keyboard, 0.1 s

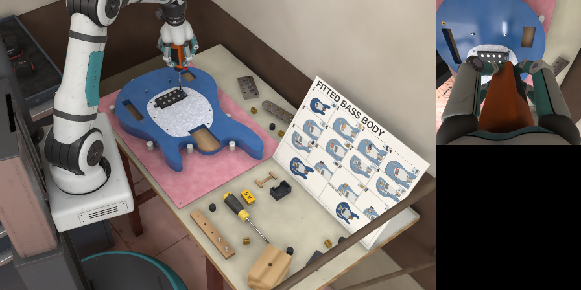R -148 1169 1436, 1 100 1, 95 0 -31, 36, tips 0 -31 145, 26 -7 145, 10 21 144, -14 20 145, -25 -9 145. Base. Camera 1354, -1 74 67, 100 2 0

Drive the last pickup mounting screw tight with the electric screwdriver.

> x15
